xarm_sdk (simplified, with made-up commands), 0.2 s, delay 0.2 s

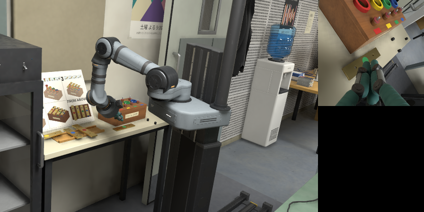R 142 -342 69, -68 -44 -58, -49 -31 81, 3. Base. Camera 944 1162 690, -54 -79 -30, -84 53 12
arm.set_servo_cartesian([142.1, -341.9, 69.0, 125.5, 0.0, -57.2])
arm.set_gripper_position(22)
base.move(0.0, 0.0, 0.0)

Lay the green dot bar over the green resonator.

arm.set_servo_cartesian([142.0, -341.4, 60.8, 125.9, -0.2, -57.3])
arm.set_gripper_position(44)
